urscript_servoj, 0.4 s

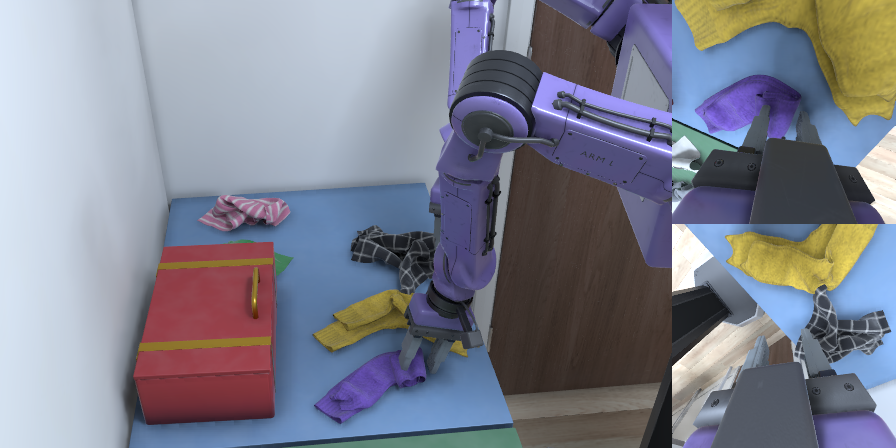R joints 121 18 36 125 -73 -46 28, 354 -106 119, 0 -1 -100, 96 -28 0, 48. L joints 111 -9 24 110 -107 -36 63, 411 88 21, 28 7 -96, -93 -23 -29, 40. Torso joints 825. Base. Camera 435 950 890, 10 -82 -57, -99 -11 -2
servoj([2.1093, 0.3148, 0.6274, 2.1784, -1.2688, -0.8081, 0.4886]) # right
rq_move(124) # right
servoj([1.9317, -0.1553, 0.4170, 1.9180, -1.8635, -0.6199, 1.0987]) # left
rq_move(147) # left
set_torso([0.825])
set_base([0.000, 0.000, 0.0000])

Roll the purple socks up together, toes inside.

servoj([1.9265, -0.1558, 0.4156, 1.9135, -1.8763, -0.6280, 1.1127]) # left
rq_move(169) # left
set_base([0.000, 0.000, 0.0005])
